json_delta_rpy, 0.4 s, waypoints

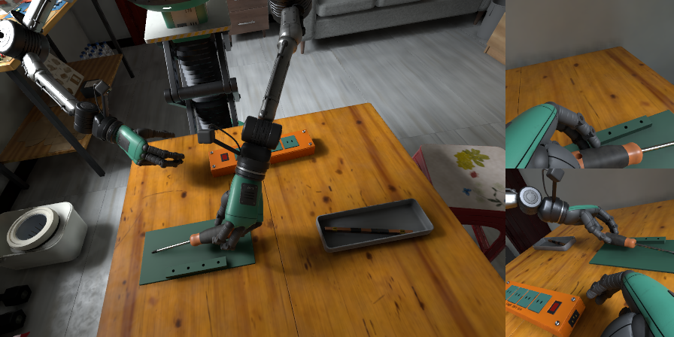R 450 -65 765, -24 80 -55, 96 28 -2, 84, tips 15 -3 124, 24 96 125, 6 96 125, -10 40 66, -21 39 60. L 705 41 744, -1 -53 -85, -100 2 1, 25, tips 17 -28 125, 24 -66 125, 6 -70 127, -10 -42 60, -22 -40 54. Base. Camera 969 127 1237, -64 1 -77, 13 99 -10

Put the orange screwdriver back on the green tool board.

{"right": {"position": {"x": 0.1, "y": -0.2, "z": 0.0}, "thumb": {"thumb_x": 0.1, "thumb_y": -0.2, "thumb_z": 0.0}, "index": {"index_x": 0.0, "index_y": 0.8, "index_z": 0.0}, "middle": {"middle_x": 0.0, "middle_y": -0.2, "middle_z": 0.0}, "ring": {"ring_x": 0.0, "ring_y": 0.1, "ring_z": -0.1}, "little": {"little_x": 0.5, "little_y": 0.1, "little_z": -0.6}}, "left": {"position": {"x": -1.7, "y": 4.7, "z": -23.8}, "rotation": {"roll": 4.8, "pitch": -0.2, "yaw": 0.0}, "grip": 0.10, "thumb": {"thumb_x": 0.3, "thumb_y": -7.0, "thumb_z": -1.4}, "index": {"index_x": -0.8, "index_y": 1.4, "index_z": -0.3}, "middle": {"middle_x": 0.0, "middle_y": 5.7, "middle_z": -1.8}, "ring": {"ring_x": -0.2, "ring_y": 0.6, "ring_z": -0.2}, "little": {"little_x": 0.9, "little_y": 0.4, "little_z": 0.2}}}
